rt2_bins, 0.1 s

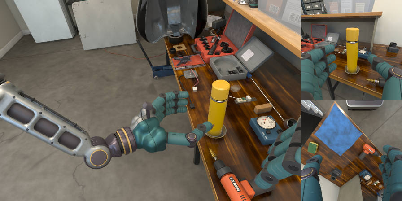R 708 -190 350, 0 0 -100, 0 100 0, 202, tips 0 -119 232, 37 116 235, 0 116 235, -37 116 235. L 883 190 173, 92 -39 -9, -39 -92 0, 111, tips 0 71 232, 37 -69 235, 0 -69 235, -37 -69 235. Camera 443 -58 689, 53 54 -66, 64 -76 -11

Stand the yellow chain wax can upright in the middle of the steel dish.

0 128 128 128 128 128 128 0 128 128 128 128 128 128 128 128 128 128 128 128 122 131 132 128 128 128 114 128 128 128 128 128 128 128 128 128 128 128 128
